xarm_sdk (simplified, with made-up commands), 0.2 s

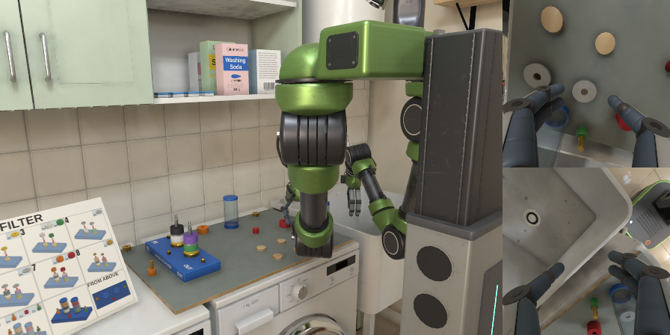R 456 -387 84, 0 0 -100, -75 66 0, 64, tips 0 -41 145, 12 40 147, -12 40 147. L 517 -157 64, 0 0 -100, 96 28 0, 63, tips 0 41 145, 12 -40 147, -12 -40 147. Base. Camera -416 737 546, 79 -58 -21, -60 -80 -3
right.set_servo_cartesian([455.9, -386.9, 84.2, 180.0, -0.1, -131.0])
right.set_gripper_position(433)
right.move_thumb(0.0, -41.1, 145.3)
right.move_index(11.5, 40.1, 147.0)
right.move_middle(-11.5, 40.3, 146.7)
left.set_servo_cartesian([517.0, -157.3, 64.3, 179.9, -0.1, 106.4])
left.set_gripper_position(426)
left.move_thumb(0.0, 40.7, 145.0)
left.move_index(11.5, -39.7, 146.7)
left.move_middle(-11.5, -39.6, 146.6)
base.move(0.0, 0.0, 0.0)

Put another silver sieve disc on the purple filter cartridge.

right.set_servo_cartesian([455.9, -386.7, 84.3, 180.0, -0.2, -131.0])
right.set_gripper_position(436)
right.move_thumb(0.0, -40.9, 145.3)
right.move_index(11.5, 40.4, 147.0)
right.move_middle(-11.5, 40.4, 145.9)
left.set_servo_cartesian([515.8, -164.9, 62.5, 179.9, 0.2, 106.2])
left.set_gripper_position(431)
left.move_thumb(0.0, 40.9, 145.0)
left.move_index(11.5, -40.2, 146.7)
left.move_middle(-11.5, -40.0, 146.6)
base.move(-0.1, 0.0, 0.0)
